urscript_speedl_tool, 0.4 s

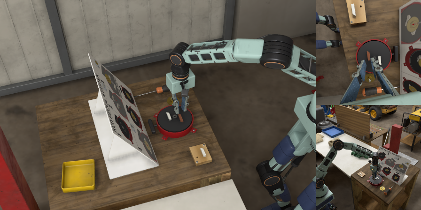R 40 1344 1186, 0 100 0, -91 0 -41, 20. Base. Camera 1434, -3 75 67, 100 4 0

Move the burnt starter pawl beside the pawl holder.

speedl(in_tool([0.046, 0.009, 0.004, 0.01, 0.01, 0.20]), a=5)
rq_move(219)
set_base([0.000, 0.000, 0.000])
